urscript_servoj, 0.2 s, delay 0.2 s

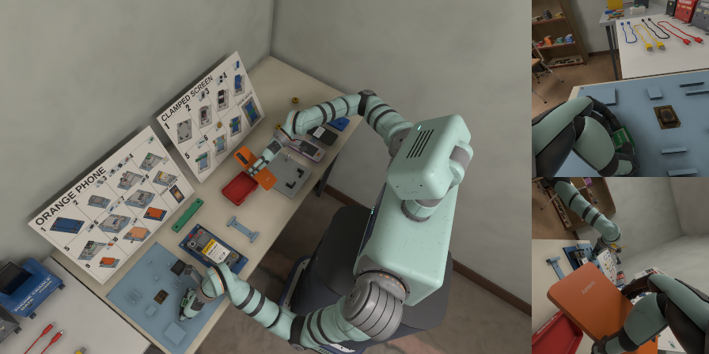R joints 44 61 -41 117 94 -39 -27, 473 -96 147, 42 34 -84, 9 91 41, 69, tips 13 -1 104, 17 80 106, 4 81 105. L joints 19 12 5 106 23 -119 148, 500 363 6, 55 -12 -83, 15 -96 24, 14, tips 15 -21 91, 14 -59 91, 5 -37 62. Torso joints 272. Base. Camera 251 484 1105, 16 -50 -85, -91 -41 7
servoj([0.7631, 1.0568, -0.7122, 2.0477, 1.6367, -0.6814, -0.4695]) # right
rq_move(37) # right
set_thumb([0.013, -0.001, 0.104]) # right
set_index([0.017, 0.080, 0.106]) # right
set_middle([0.004, 0.081, 0.105]) # right
servoj([0.3251, 0.2162, 0.0884, 1.8501, 0.3953, -2.0802, 2.5858]) # left
rq_move(210) # left
set_thumb([0.015, -0.021, 0.091]) # left
set_index([0.014, -0.059, 0.091]) # left
set_middle([0.005, -0.037, 0.062]) # left
set_torso([0.272])
set_base([0.000, 0.000, 0.0000])

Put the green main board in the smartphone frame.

rq_move(84) # right
set_thumb([0.014, 0.020, 0.104]) # right
set_index([0.017, 0.063, 0.106]) # right
set_middle([0.004, 0.074, 0.105]) # right
servoj([0.3229, 0.2159, 0.0871, 1.8507, 0.3943, -2.0769, 2.5854]) # left
rq_move(233) # left
set_thumb([0.015, -0.026, 0.090]) # left
set_index([0.015, -0.054, 0.091]) # left
set_base([0.000, 0.000, 0.0004])
